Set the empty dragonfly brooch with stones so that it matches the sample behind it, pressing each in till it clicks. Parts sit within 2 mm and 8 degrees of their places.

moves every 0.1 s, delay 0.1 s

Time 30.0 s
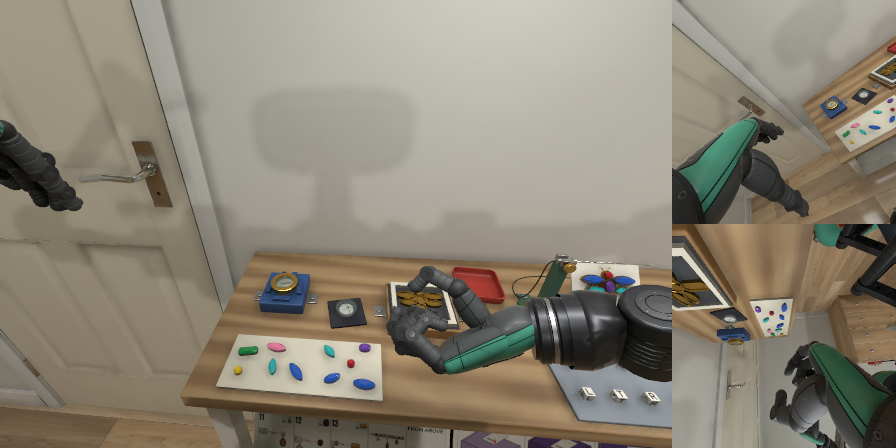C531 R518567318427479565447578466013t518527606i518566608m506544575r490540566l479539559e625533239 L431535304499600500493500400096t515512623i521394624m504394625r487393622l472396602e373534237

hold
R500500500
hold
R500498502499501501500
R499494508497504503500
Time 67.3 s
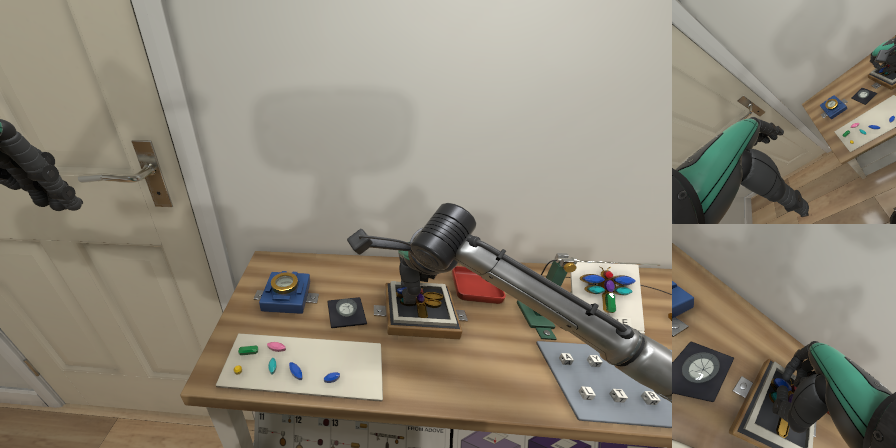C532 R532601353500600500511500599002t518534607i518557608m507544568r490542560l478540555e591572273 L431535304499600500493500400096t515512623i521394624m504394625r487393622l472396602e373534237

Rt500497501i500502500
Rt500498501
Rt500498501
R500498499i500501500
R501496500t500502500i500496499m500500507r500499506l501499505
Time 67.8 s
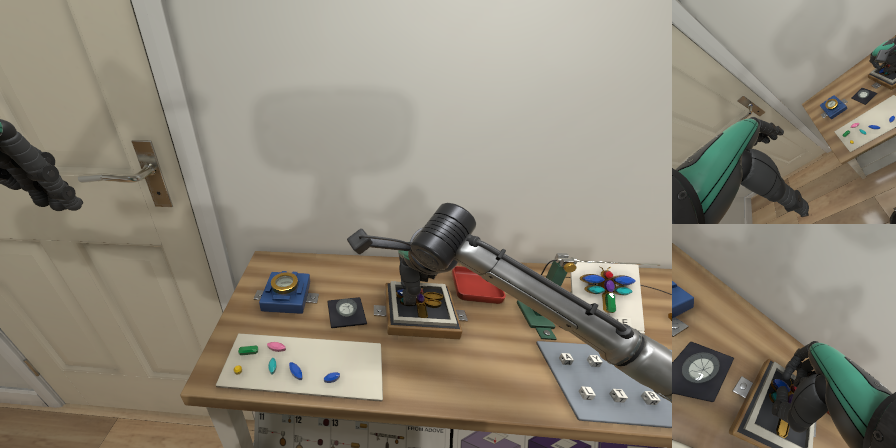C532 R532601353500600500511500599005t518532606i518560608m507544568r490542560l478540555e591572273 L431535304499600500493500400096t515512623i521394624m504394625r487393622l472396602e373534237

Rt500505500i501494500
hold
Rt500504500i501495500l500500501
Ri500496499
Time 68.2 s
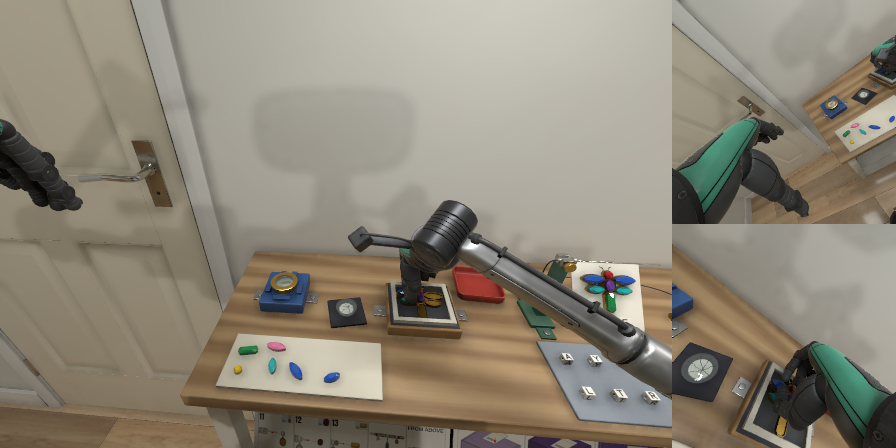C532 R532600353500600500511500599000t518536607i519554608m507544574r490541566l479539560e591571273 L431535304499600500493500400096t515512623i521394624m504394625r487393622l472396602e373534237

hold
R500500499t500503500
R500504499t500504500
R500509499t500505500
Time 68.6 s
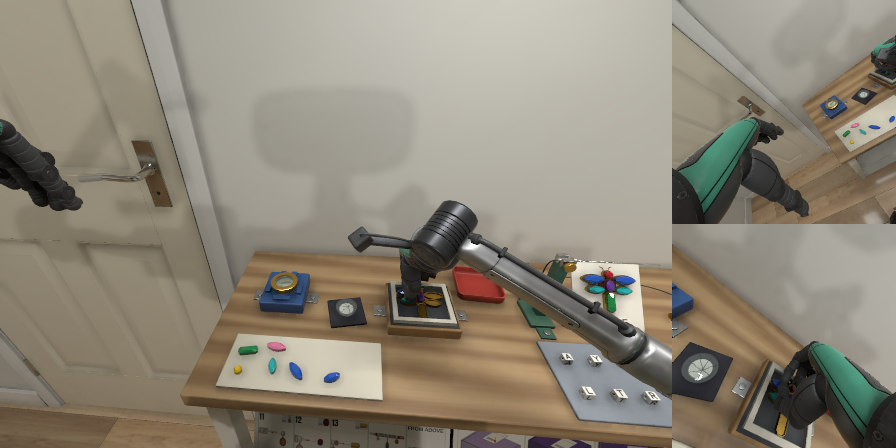C532 R532600353500600500511500599000t518538607i519551608m507544574r490541566l479539560e591571273 L431535304499600500493500400096t515512623i521394624m504394625r487393622l472396602e373534237

R500512499t500500499
R500515499t501502499i501497499m500500498r500500499l500500499
R501515499t501502499i501496499m500500497r500500497l501500497
R501514499m500500497
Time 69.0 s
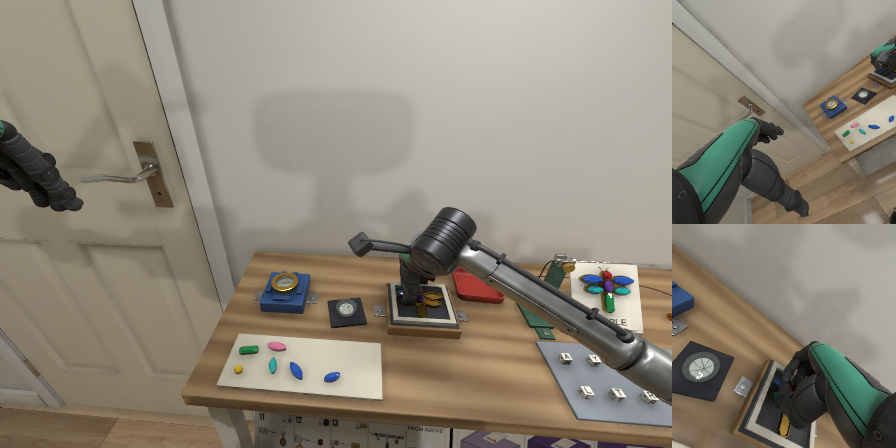C531 R532601354500600502511498599000t517540604i520551606m507544573r490541565l479539559e591573273 L431535304499600500493500400096t515512623i521394624m504394625r487393622l472396602e373534238

Rm500500497r500500497
Rm500500497r500500497l500500497
R500511499r500500498l500500498
R500503500t500500501i499500501m499500500r500500499l500500499
R499494499498498499500t500495502i498507502m500500503r500500502l500500503
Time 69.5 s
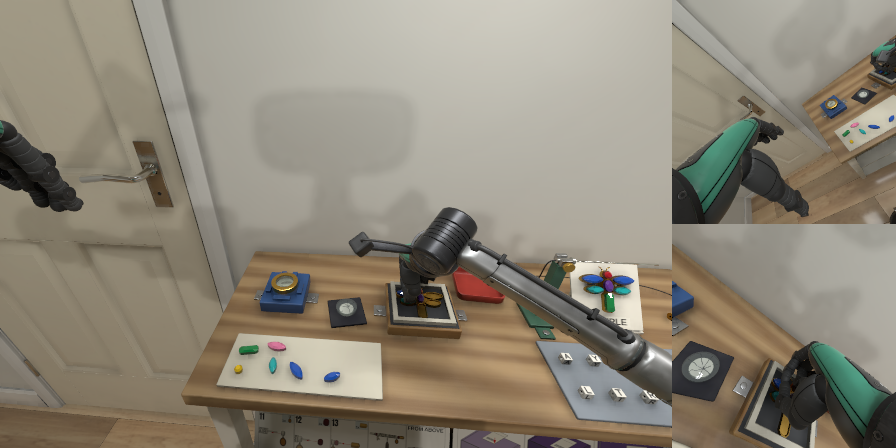C531 R532601354500600501511499599000t518540604i520551606m507544569r490540561l479539555e591572273 L431535304499600500493500400096t515512623i521394624m504394625r487393622l472396602e373534238

R490490493499490500500t500491502i498512502m500500505r500499503
R479490486500479500500m500499503r500499503e506495498
R468495478500468500500m500500502r500500502l500500502e506497497
R460499473500460500500r500500502e504499497
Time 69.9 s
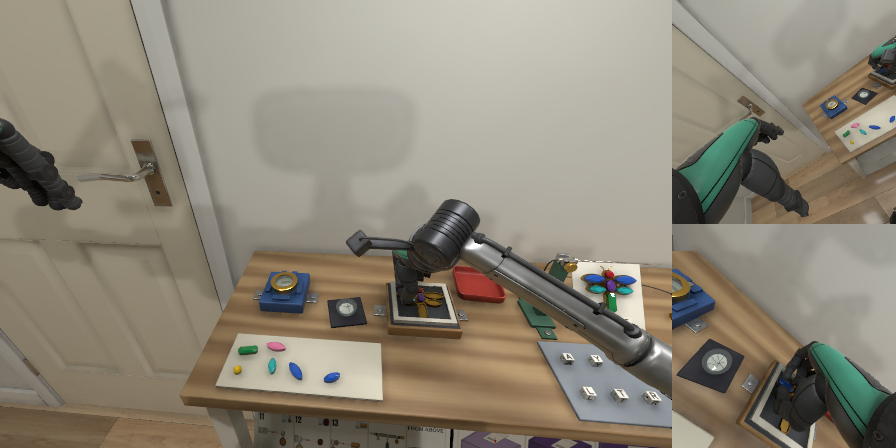C532 R526598349500600500490500599006t517532606i518562608m506543573r490539564l479539558e592571272 L431535304499600500493500400096t515512623i521394624m504394625r487393622l472396602e373534237

R456502471500456501500
R455503471500455501500r500500501
R455504470499455501500
R455503470499455501500
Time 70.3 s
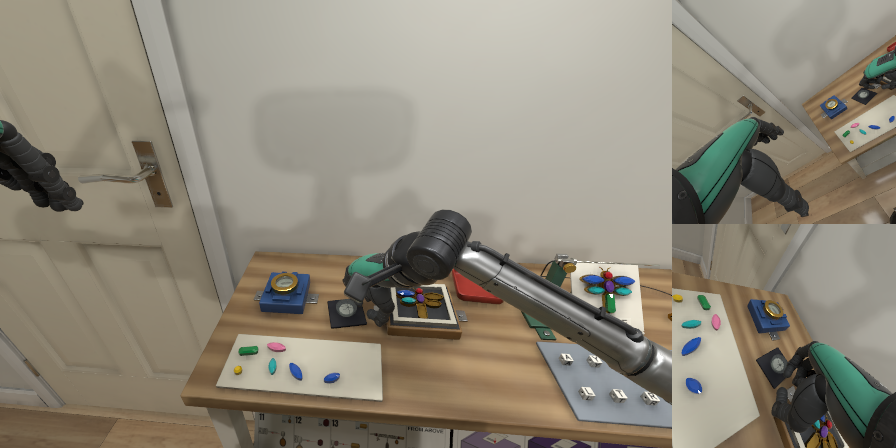C531 R510599339501600500439500579007t517531607i518563608m507544574r490540566l479539559e592572272 L431535304499600500493500400096t515512623i521394624m504394625r487393622l472396602e373534237

R455503470500455501500
R455504471500456501500
R459504473499460500500
R465503477499466500500
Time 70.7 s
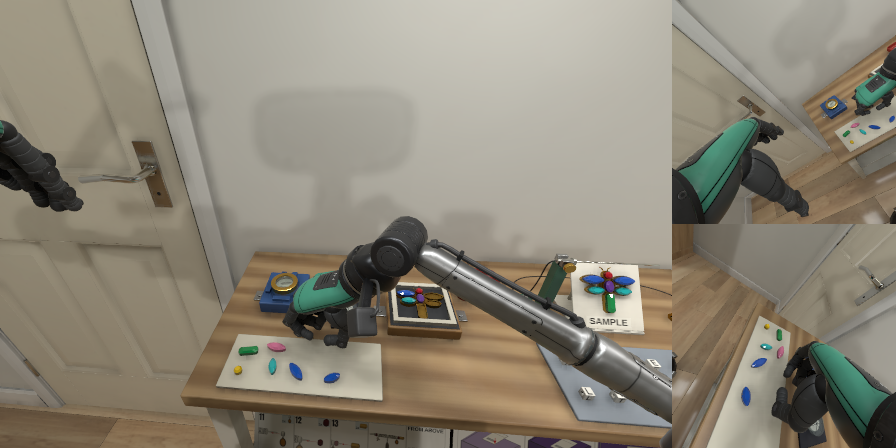C531 R491601326500600500403500525007t517531607i518563608m507544574r490540566l479539559e582572277 L431535304499600500493500400096t515512623i521394624m504394625r487393622l472396602e373534237

R476502484500475501500
R486501490500485501500
R494501495500493500500
hold
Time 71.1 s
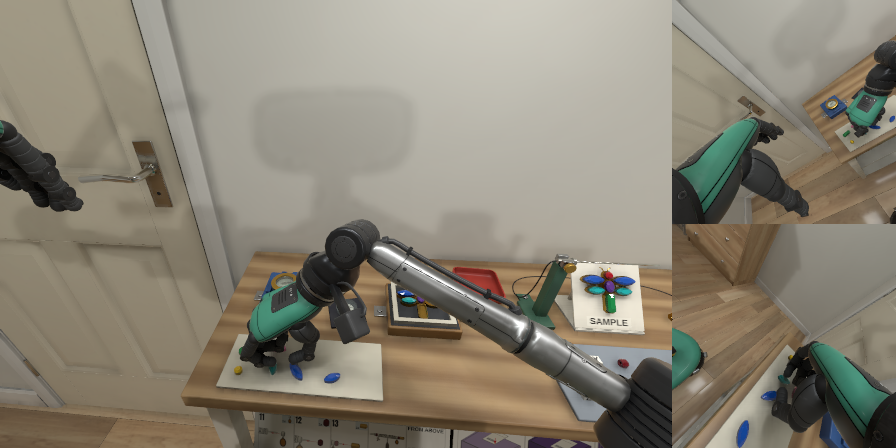C531 R480602319500600500401500487007t517531607i518563608m507544574r490540566l479539559e571572281 L431535304499600500493500400096t515512623i521394624m504394625r487393622l472396602e373534237

hold
R500499500
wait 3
R496505503
R492509507
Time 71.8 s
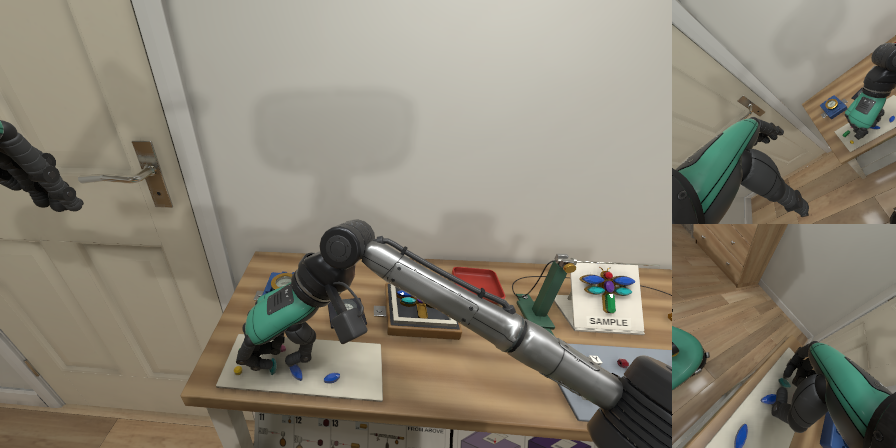C531 R479602319500600500401500485007t517531607i518563608m507544574r490540566l479539559e570572281 L431535304499600500493500400096t515512623i521394624m504394625r487393622l472396602e373534237

R492511507
R494510504
R497507501
R499504500t500503500i500497500
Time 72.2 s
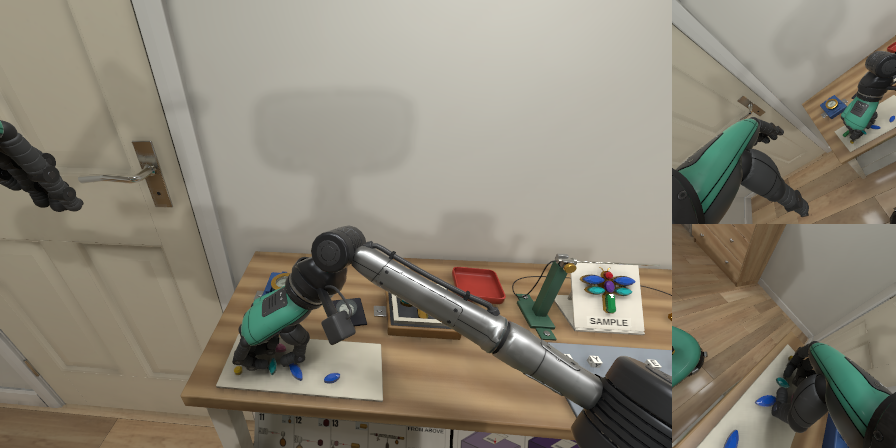C531 R476607321500600500401500485007t517531607i518563608m507544574r490540566l479539559e567573281 L431535304499600500493500400096t515512623i521394624m504394625r487393622l472396602e373534237

Rt500505500i500495500
hold
Ri501495500
Ri501495500
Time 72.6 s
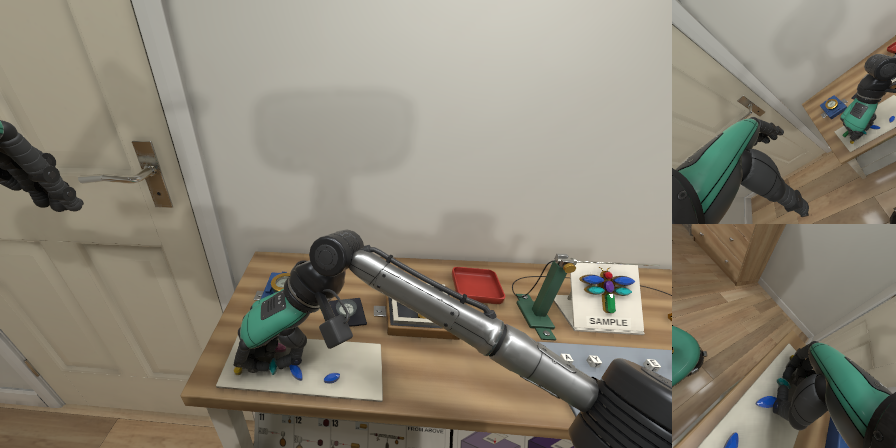C531 R476607321500600500401500485001t517535606i518559608m507544574r490540566l479539559e566573281 L431535304499600500493500400096t515512623i521394624m504394625r487393622l472396602e373534237

Rt500498499i500499499
Rt500501498i500497498m500500498r500501498l500501499
Rm500500497r500500497l501500497
R500499500t501504499i501497499m500500497
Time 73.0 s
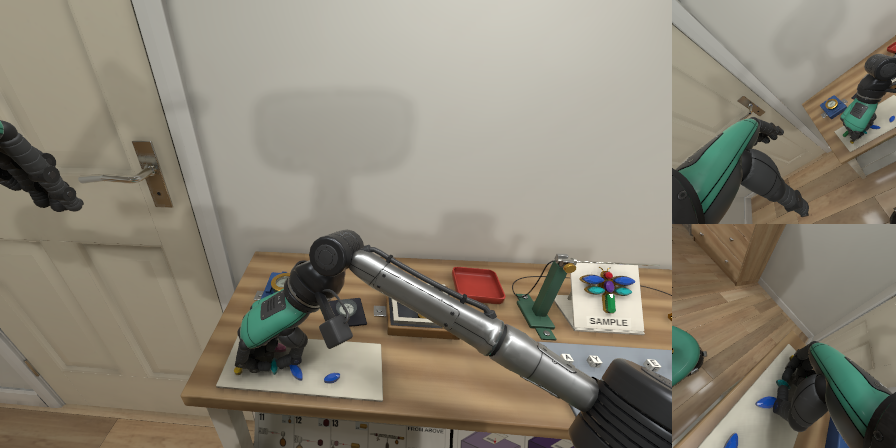C531 R476607321500600500401500485001t517534606i518557608m507544573r490540565l479539559e567573281 L431535304499600500493500400096t515512623i521394624m504394625r487393622l472396602e373534237

R500496500i501496499m500500497r500500497l501501497
R502492501500501500500m500500497r500500497l500500498
R510488504500507500500t500504498m500500497l500500498
R520486508500516500500i500496498m500500497r500500497l500500498
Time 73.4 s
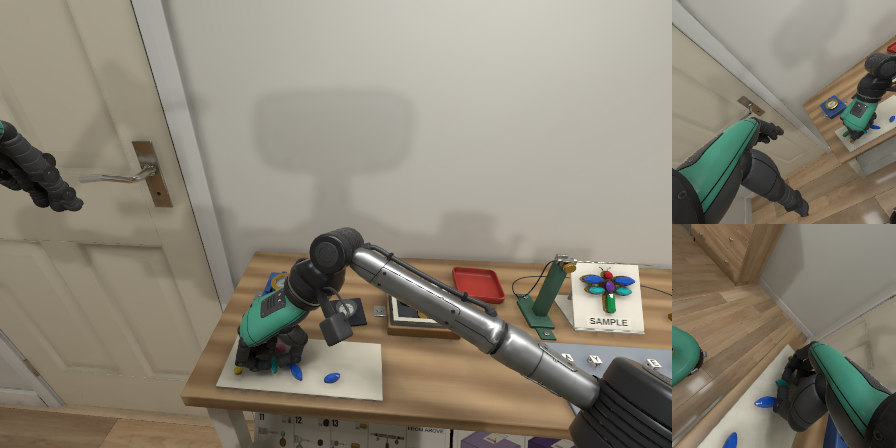C531 R476606321500600500401500485001t518535606i519557608m507544569r491540561l479540555e567573281 L431535304499600500493500400096t515512623i521394624m504394625r487393622l472396602e373534237

R533487513500526501500m500500497e536497492
R543489517500533501500
R549492519500537500500m500501498r499501499l500501499
R549494519500538500500
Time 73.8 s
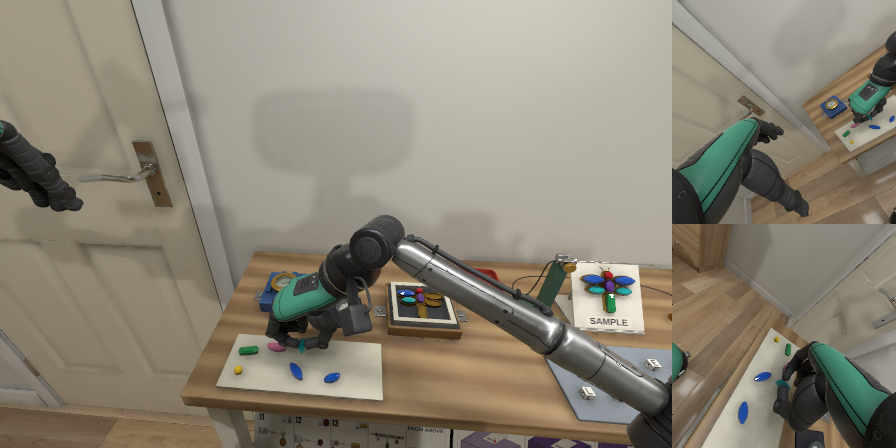C532 R489600327500600500402500520001t517535606i518557608m507544566r491540559l479540553e580571278 L431535304499600500493500400096t515512623i521394624m504394625r487393622l472396602e373534237

R549495519500539500500
R548496519499538500500r500502499l500501499
R548497520499538499500
R549498520500539499500
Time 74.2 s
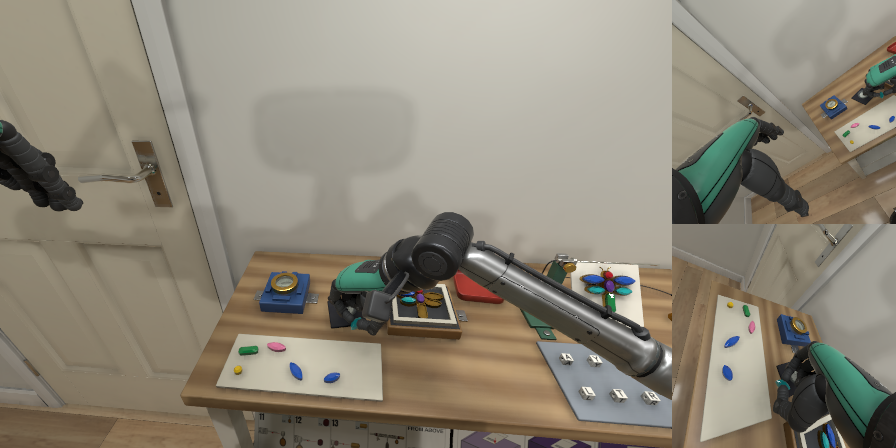C531 R512598336499600500433500575001t517535606i518557608m507545565r490542558l478541552e596571269 L431535304499600500493500400096t515512623i521394624m504394625r487393622l472396602e373534237

R549499519500539499500
R548500519500538499500
R544501517500534499500e506496497
R538502515500530499500e504496499
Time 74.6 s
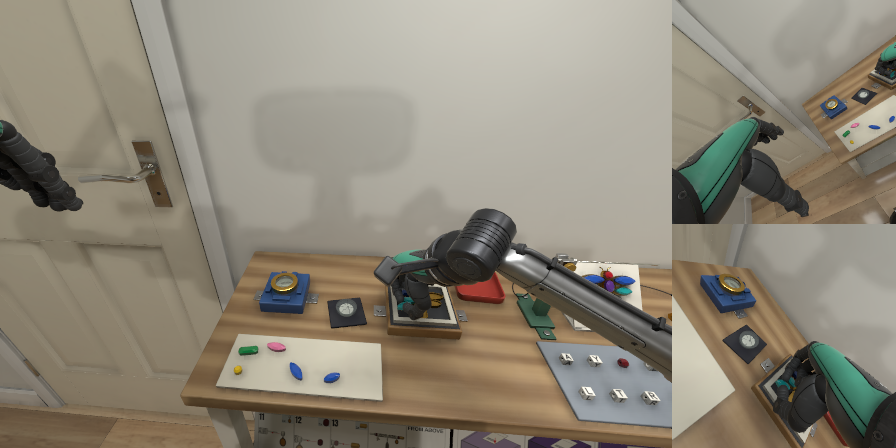C531 R533598344499600500483500599001t517535606i518557608m507545565r490542557l478541552e601570266 L431535304499600500493500400096t515512623i521394624m504394625r487393622l472396602e373534237

R526503511500521499500
R515503506500512499500
R507502502500506499500
R502501501500502500500
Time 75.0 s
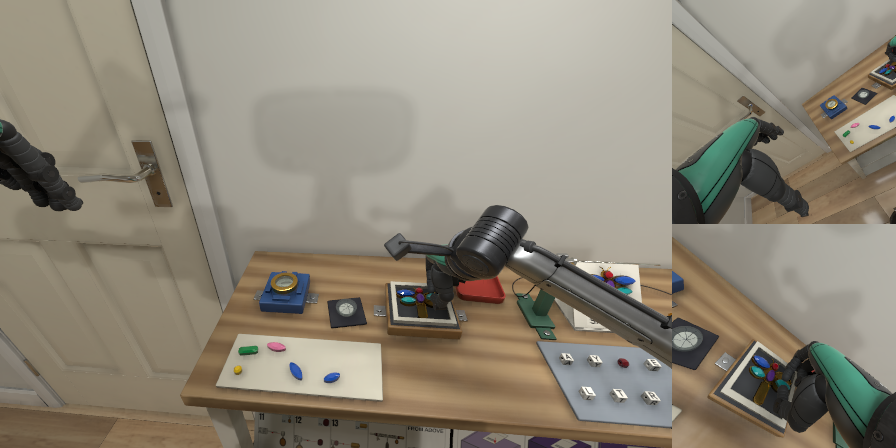C532 R543599348500600500510500599001t517535606i518557608m507545565r490542557l478541552e601569266 L431535304499600500493500400096t515512623i521394624m504394625r487393622l472396602e373534237

hold
hold
hold
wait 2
R499502499
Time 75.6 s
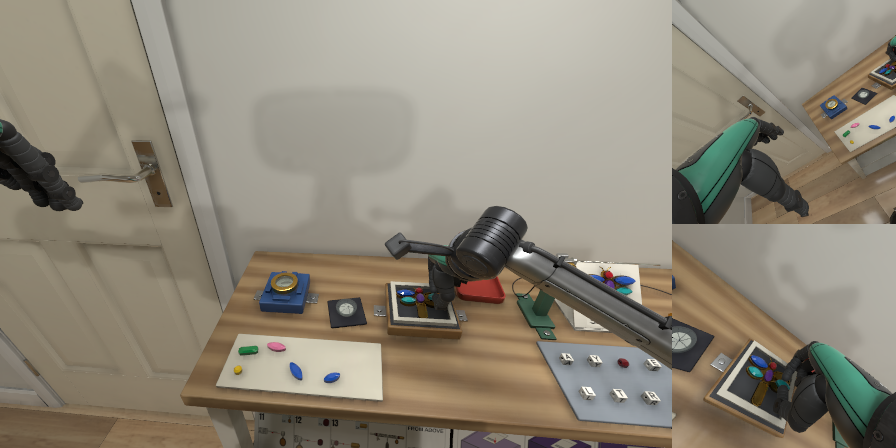C532 R543599348500600500511500599001t517535606i518557608m507545565r490542557l478541552e601570266 L431535304499600500493500400096t515512623i521394624m504394625r487393622l472396602e373534237

R498504499
R499505499500501500500
R500505500
R500504500
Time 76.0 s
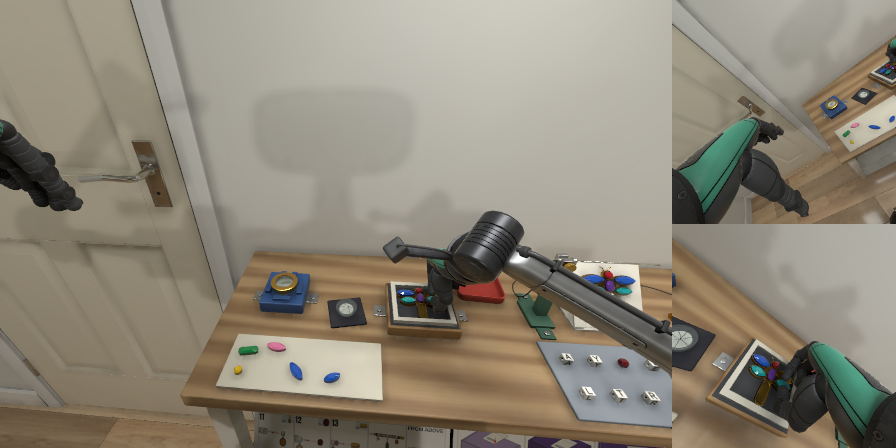C532 R543601348500600500512500599001t517535606i518557608m507545565r490542557l478541552e601570265 L431535304499600500493500400096t515512623i521394624m504394625r487393622l472396602e373534237

R499502500t501503499
Rt500501499i500499499
Rt500499500i500501500
Rt500498500i500502500
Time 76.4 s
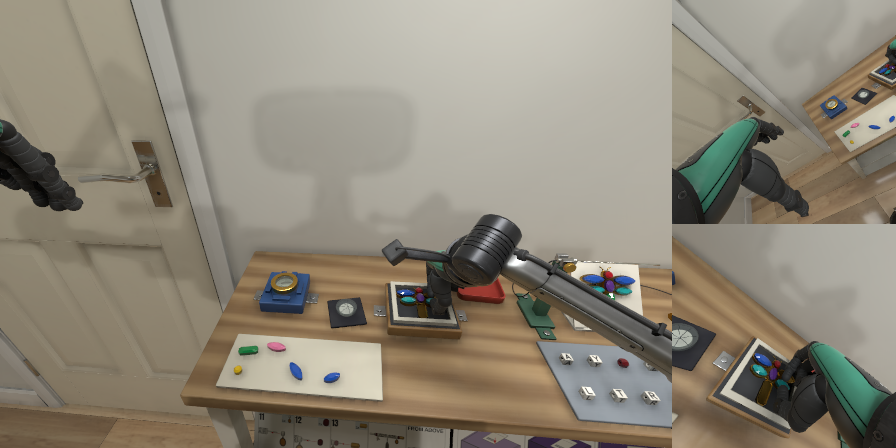C532 R543602348500600500512500599002t517534606i518557608m507545565r490542557l478541552e601571265 L431535304499600500493500400096t515512623i521394624m504394625r487393622l472396602e373534237

R500500500t500497500i500503500
Rt500498500i499504500m500499502r500500502l500500502
Rt500500501m500499505l501498503
R501496499t500501500m500500506r500497504l500499503
R501493499t500503500i500496500m500500508r500498507l501498506
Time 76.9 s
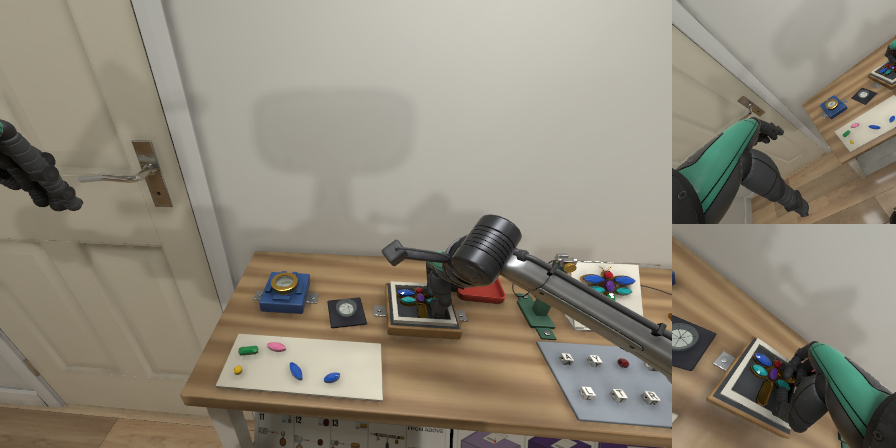C532 R543602348500600500512500599005t517532607i518561608m507544568r490542559l479540554e601571265 L431535304499600500493500400096t515512623i521394624m504394625r487393622l472396602e373534237

Rt500505500i501494500
Rt500505500
R500500500t500503500i501494500l500500501
Ri501495499
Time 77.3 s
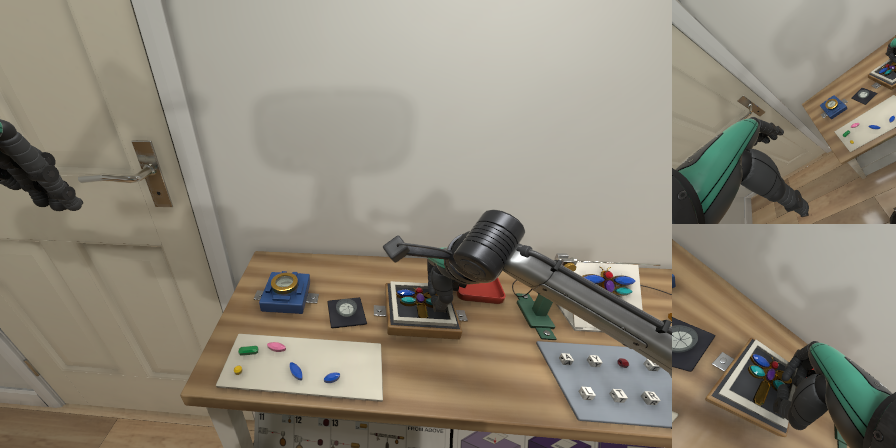C532 R543600348500600500512500599000t517537607i519556608m507544575r490540566l479539559e601570265 L431535304499600500493500400096t515512623i521394624m504394625r487393622l472396602e373534237

hold
R500500500t500502500
R500504500t500504500i500499500
R500509499t500504500
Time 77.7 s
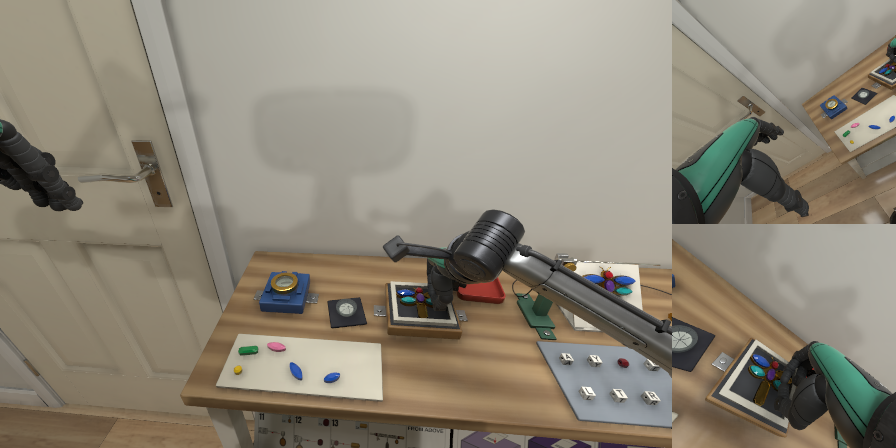C532 R543600348500600500512500599000t517538607i520552608m507544575r490540566l479539559e601570265 L431535304499600500493500400096t515512623i521394624m504394625r487393622l472396602e373534237

R500512499t500500499
R501515499t501501499i500497499m500500498r500500499l500500499
R501515499t501502499i500496499m500500497r500500497l501500497
Rm500500497
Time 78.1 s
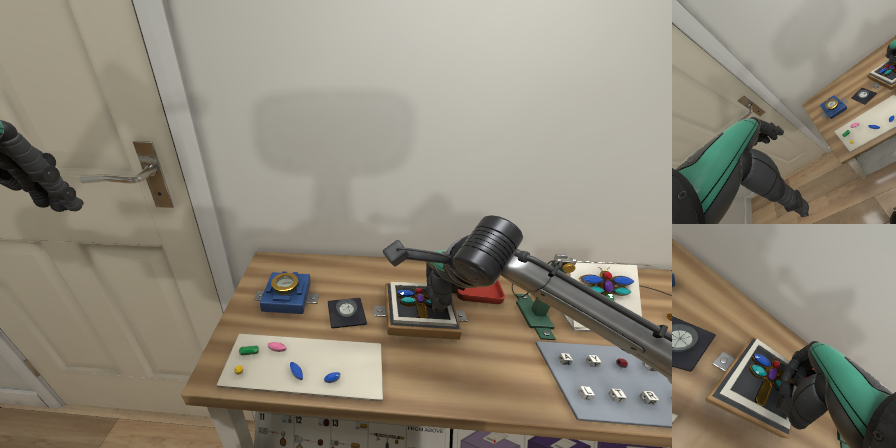C531 R543601349499600502512499599000t517540604i520551606m507544574r490540566l479539559e601571266 L431535304499600500493500400096t515512623i521394624m504394625r487393622l472396602e373534238

Rm500500497r500500497
Rm500500497r500500497l500500497
R500511498i500497501l500500498
R500503499t501500501i500501501m499500500r500500499l500500499
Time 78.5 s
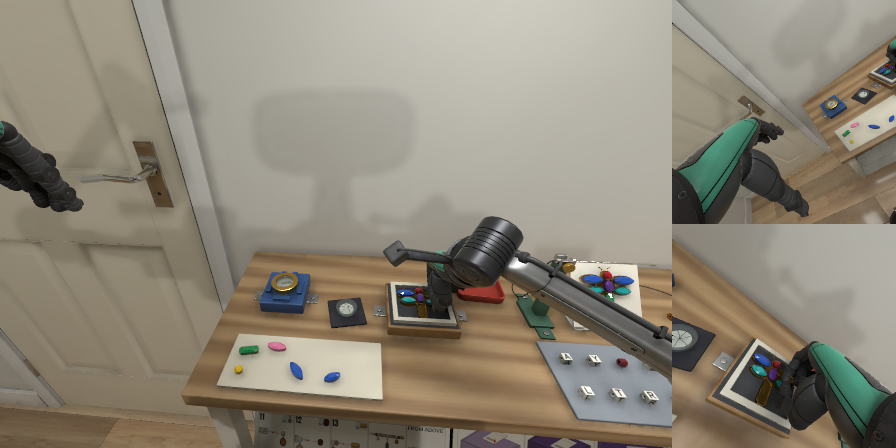C531 R543602349499600502512499599000t517540604i520551605m507544570r490540561l479539555e601571265 L431535304499600500493500400096t515512623i521394624m504394625r487393622l472396602e373534238

R499494499498498499500t501494502i499508502m499500502r500500502l500500503
R493491496499490499500t500490502i498512502m500499504
R484490491500480500500t500491502i498511502r500500502l500500503
R475495486500469500500t500495501i499506501m500500502r500500502
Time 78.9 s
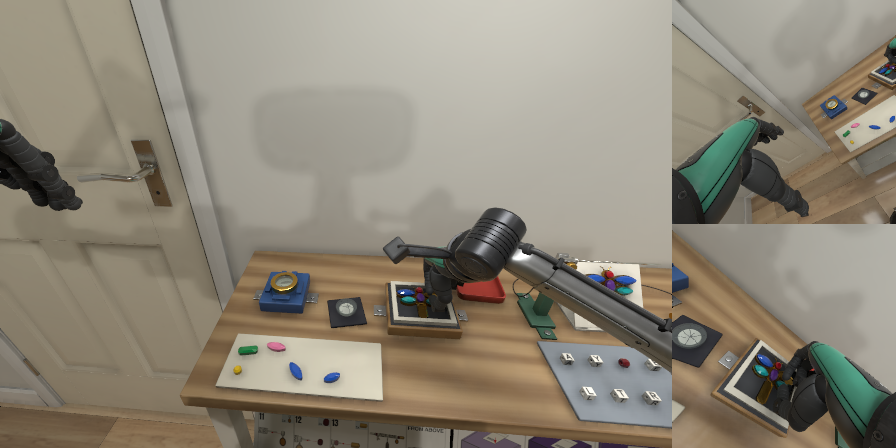C532 R541599347500600500502500600004t517533606i518560607m506543572r490540563l479539557e601570265 L431535304499600500493500400096t515512623i521394624m504394625r487393622l472396602e373534237

R470498483500462500500t500498500m500500501r500500502l500500502e506496497
R468501482500459501500r500500502e503496499
R466501482500458501500m500500501r500500502
R466501482500458501500
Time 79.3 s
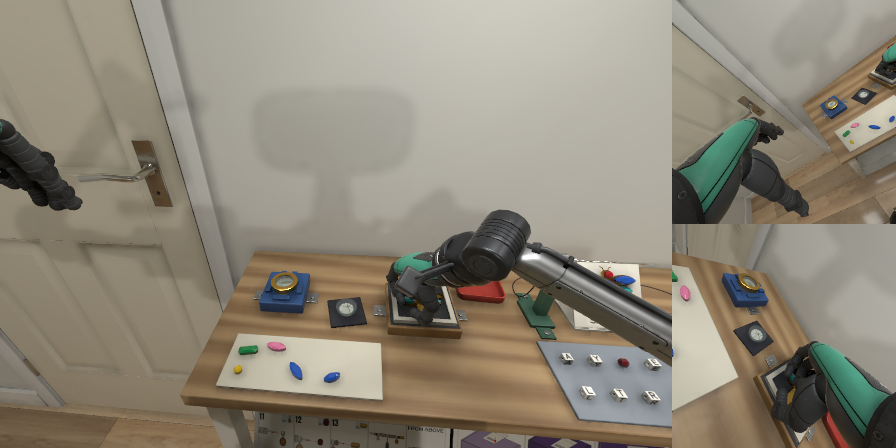C532 R528599340501600500449500586009t517530606i518564608m506543574r490540565l478539559e603569265 L431535304499600500493500400096t515512623i521394624m504394625r487393622l472396602e373534237

R466502482500458501500
R466503482500458501500
R466503482499458501500
R466503482499458500500
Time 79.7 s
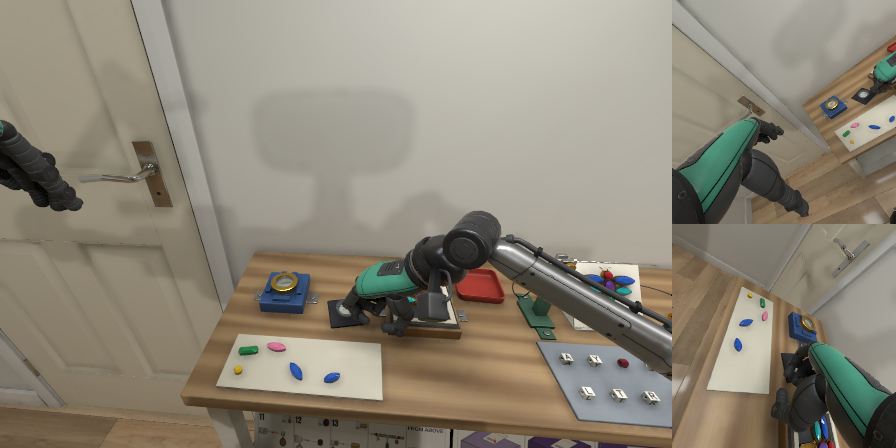C531 R513600332500600500409500541009t517530606i518564608m506543574r490540566l478539560e598570269 L431535304499600500493500400096t515512623i521394624m504394625r487393622l472396602e373534237

R466503482500458500500
R466503482500458500500
R467503482499459500500
R470502484500462500500
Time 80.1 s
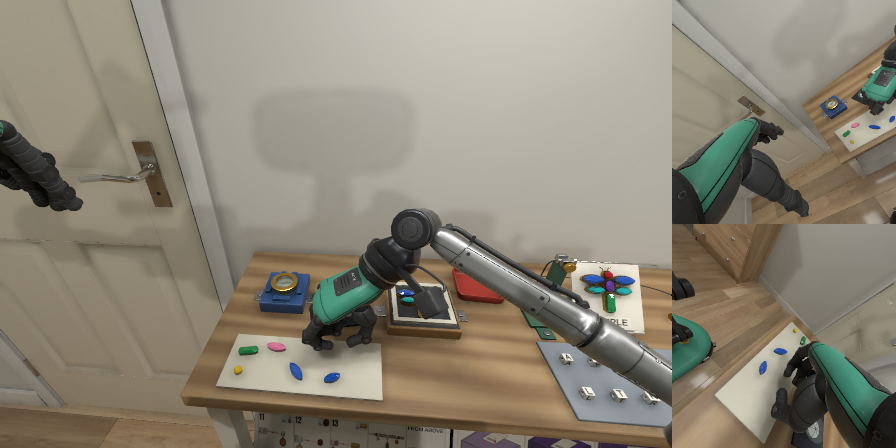C531 R499601324500600500402500480009t517530606i518564608m506543574r490540566l478539560e584570277 L431535304499600500493500400096t515512623i521394624m504394625r487393622l472396602e373534237

R475502486500468500500
R482501490500477500500
R489501494500486500500
R495501498500494500500
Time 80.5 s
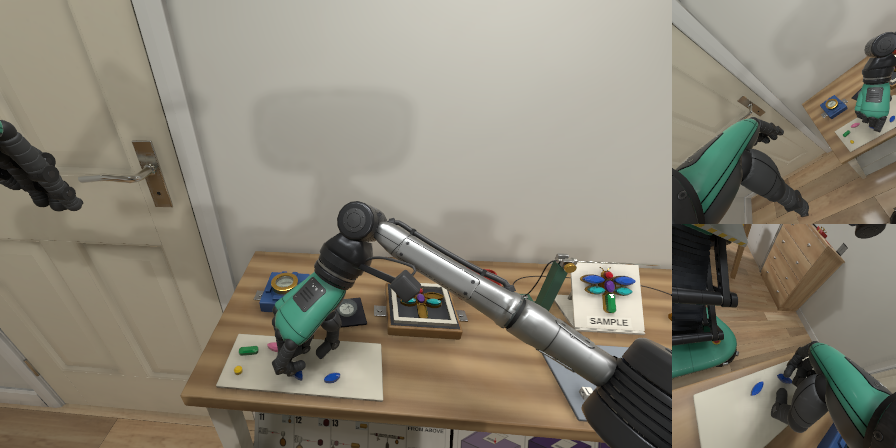C532 R490602319500600500419500442009t517530606i518564608m506543574r490540566l478539560e569568283 L431535304499600500493500400096t515512623i521394624m504394625r487393622l472396602e373534237

R499500499
hold
hold
hold
hold
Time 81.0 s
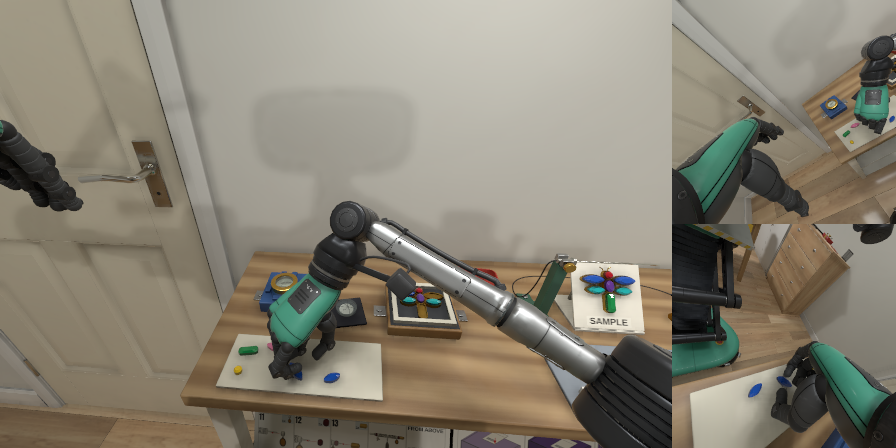C531 R489602319500600500420500439009t517530606i518564608m506543574r490540566l478539560e567568284 L431535304499600500493500400096t515512623i521394624m504394625r487393622l472396602e373534237

hold
R495504500
R490509501500501500500
R490511501
R493509500
R496506500
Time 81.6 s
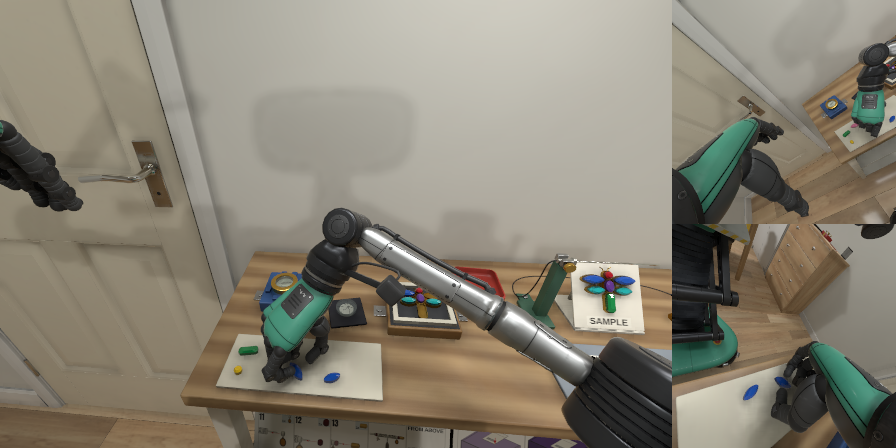C531 R486605319500600500420500440009t517530606i518564608m506543574r490540566l478539560e565569284 L431535304499600500493500400096t515512623i521394624m504394625r487393622l472396602e373534237

R499503500t500503500i500497500e501499500
Rt500505500i501495500e503498501
R501500500i501494500
Ri501494500
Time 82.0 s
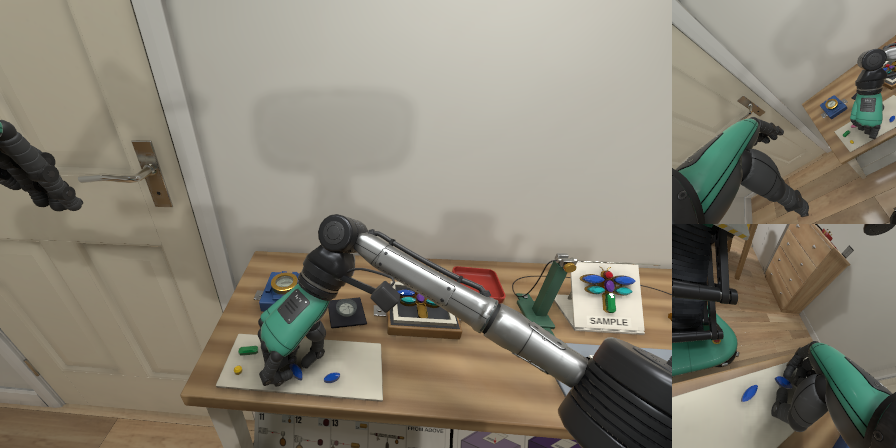C532 R485607319500600500420500440004t517533606i518561608m506543574r490540566l478539560e564569284 L431535304499600500493500400096t515512623i521394624m504394625r487393622l472396602e373534237

Rt500502500i500494500
Rt500498499i500498498
Rt501501498i501497497m500500498r500501498l501500498
Rt501502498i501497497m500500497r500500497
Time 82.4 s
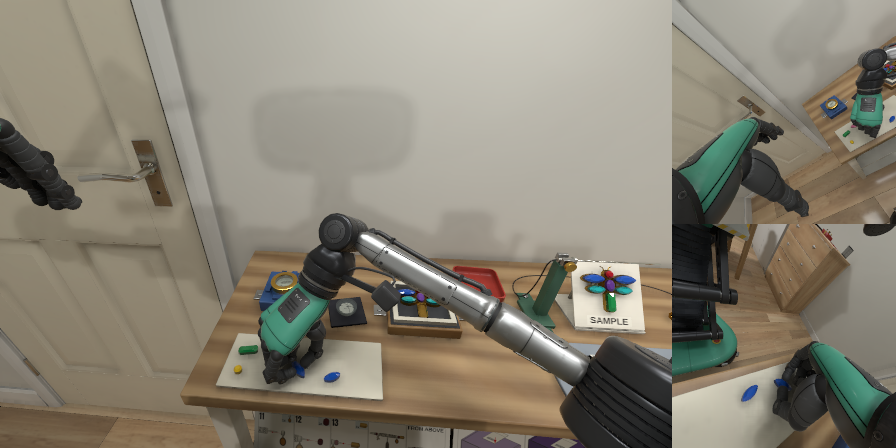C532 R485607319500600500420500440003t517533606i518557608m506543574r490540566l478539560e564569284 L431535304499600500493500400096t515512623i521394624m504394625r487393622l472396602e373534237

Rt500505498m500500497l501500497
R500496500t500502499i500497499m500500497r500500497
R501493500500502500500i500497499m500500497r500500497l500500497
R507489504500509500500m500500497r500501498l500501498
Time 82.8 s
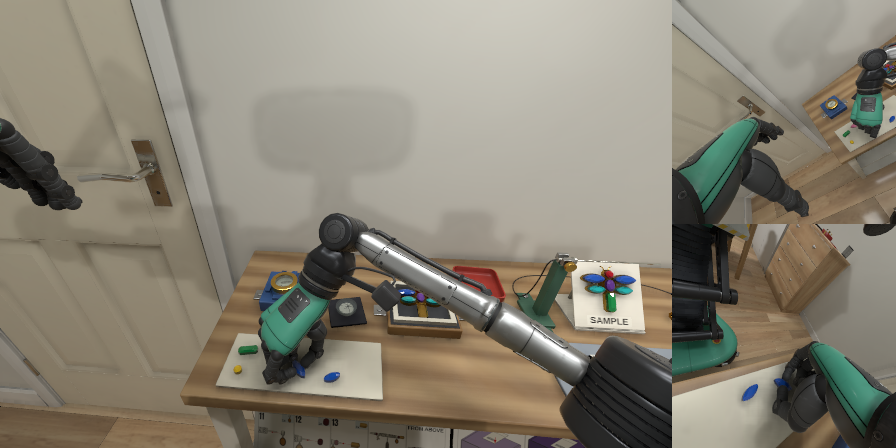C532 R485606319500600500420500440002t518534606i518558608m507543570r490540562l479539557e565568284 L431535304499600500493500400096t515512623i521394624m504394625r487393622l472396602e373534237

R516487509500519500500
R527487515500529501500r499501499
R535490518500537501500
R538492520500541500500
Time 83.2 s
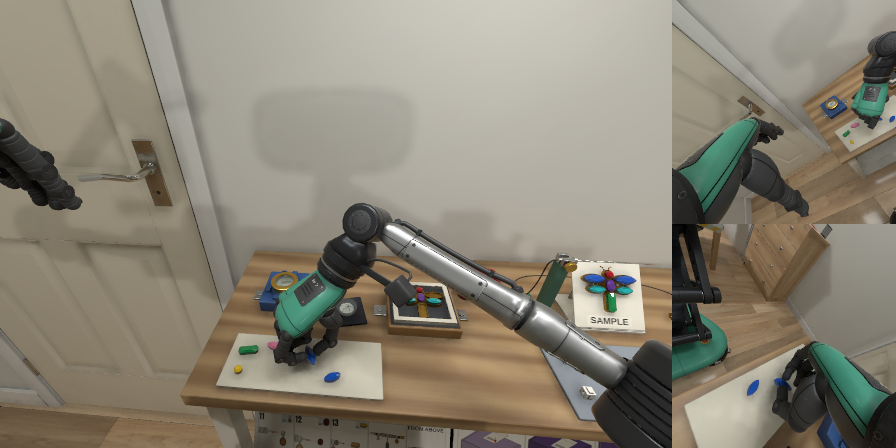C532 R493601324500600500405500469002t518534606i518558608m507543568r490541561l479540555e579569280 L431535304499600500493500400096t515512623i521394624m504394625r487393622l472396602e373534237

R537494520500542500500e541498481
R537495521500542500500m500501499l500500499
R537496520500541500500t500503498i501496498r500501499
R537497520500541500500t500504498i501495498m500501498r500501498l500501498
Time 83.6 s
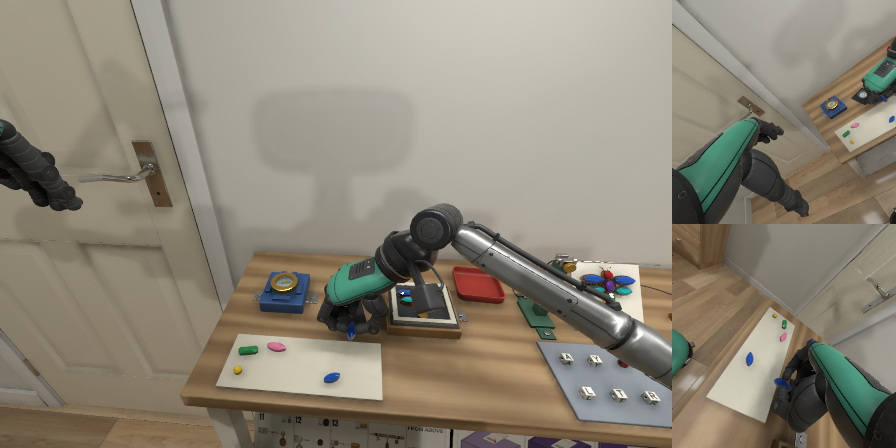C531 R509599333500600500405500530002t518534606i518558608m507544568r490541560l479540554e594569272 L431535304499600500493500400096t515512623i521394624m504394625r487393622l472396602e373534237

R537497520500542500500m500500498
R537498521500542500500m500500498r500501498
R537498520500541499500
R537499520500541499500
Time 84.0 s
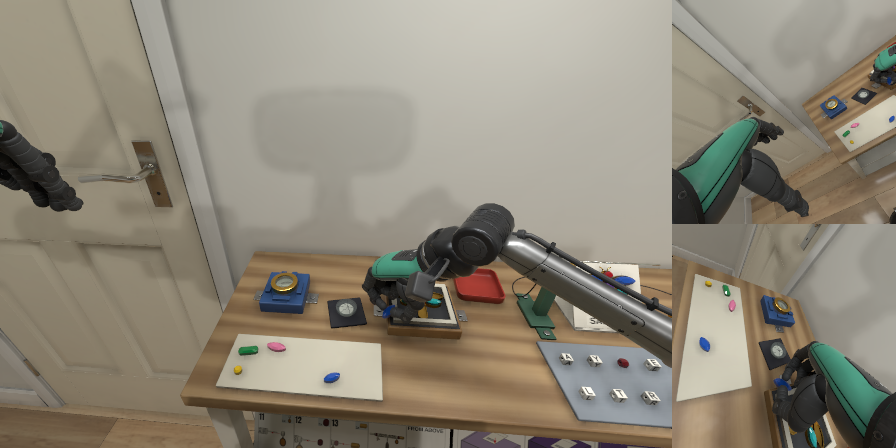C531 R525598342499600500440500580002t518534606i519557608m507544565r490542558l478541553e601568267 L431535304499600500493500400096t515512623i521394624m504394625r487393622l472396602e373534237

R536500520500541499500
R533502519500538499500e499498502
R528502516500532499500
R519503511500523499500
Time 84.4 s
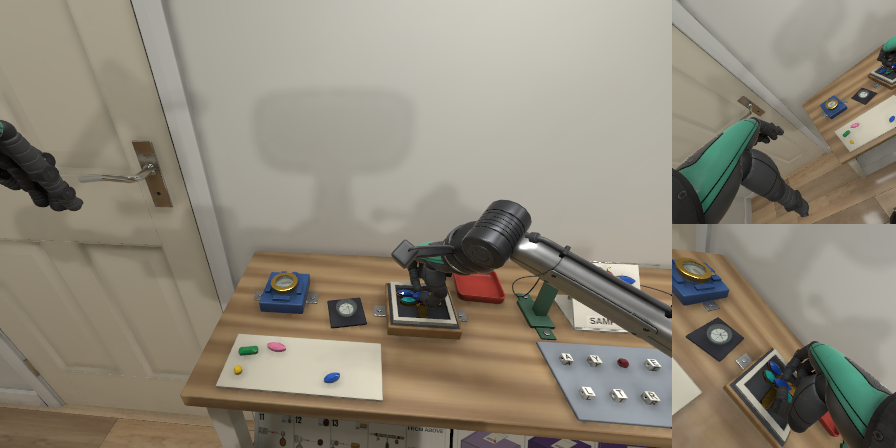C531 R538598349499600500486500599002t518534606i519557608m507544565r490542558l478541553e602567266 L431535304499600500493500400096t515512623i521394624m504394625r487393622l472396602e373534237

R511503506500514499500
R505502503500507499500t499503498
Rt499502499i500497499m500500501r500500501
Rl501499501
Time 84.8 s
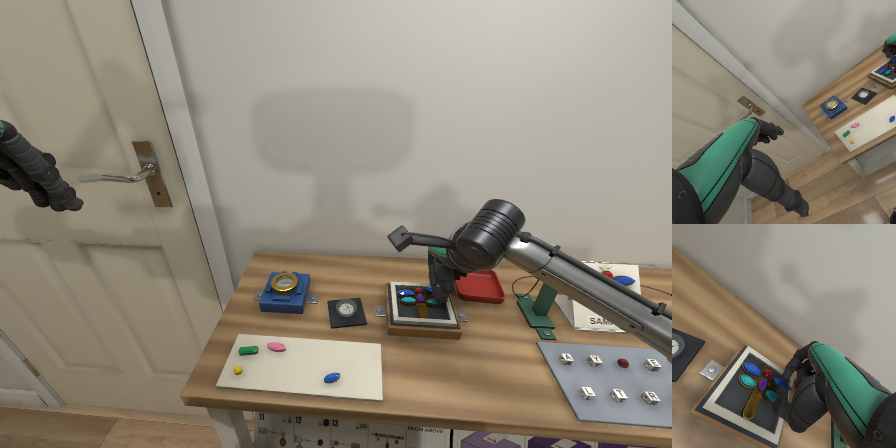C531 R544599352500600500511500599002t518534606i519557608m507544565r490542558l478541553e600568267 L431535304499600500493500400096t515512623i521394624m504394625r487393622l472396602e373534237

R500500499m500500502r500499502
Ri501496498l500499502
hold
hold
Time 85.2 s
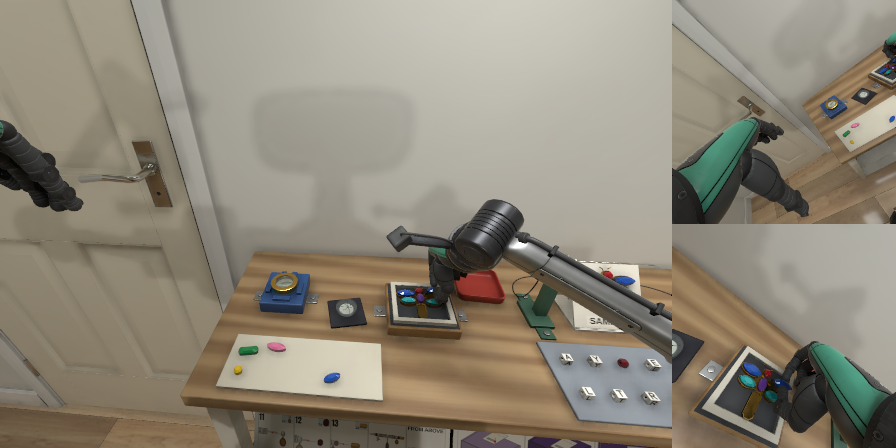C531 R544599352500600500511500599002t517534606i518557609m507544567r490541560l478540554e600568267 L431535304499600500493500400096t515512623i521394624m504394625r487393622l472396602e373534237

R498501499500501500500
R497503499
R498504499500501500500
R500504500
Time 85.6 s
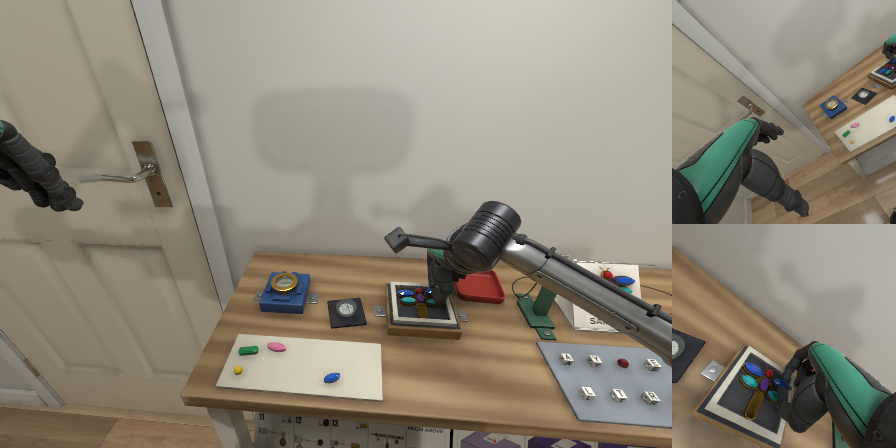C531 R544600352500600500512500599002t517534607i519557609m507544567r490541560l478540555e600568268 L431535304499600500493500400096t515512623i521394624m504394625r487393622l472396602e373534237

R500503500
Ri500497499m500500501
Rt500501500i500499500
R500501500t500499500i500501500m500500499
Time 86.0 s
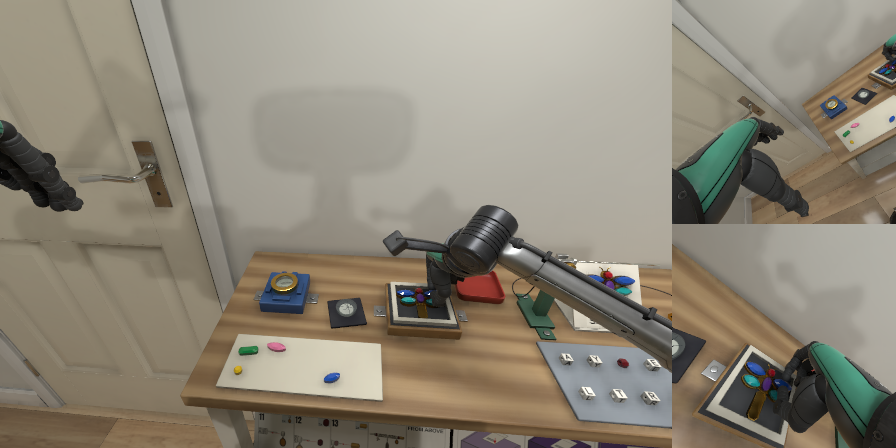C531 R544601352500600500512500599002t517534606i519557609m507544567r490541560l478540555e600569268 L431535304499600500493500400096t515512623i521394624m504394625r487393622l472396602e373534237

Rt500498500m500500499
Rt500497501i500502500
Rt500497501i500503500
Rt500497501i500502500
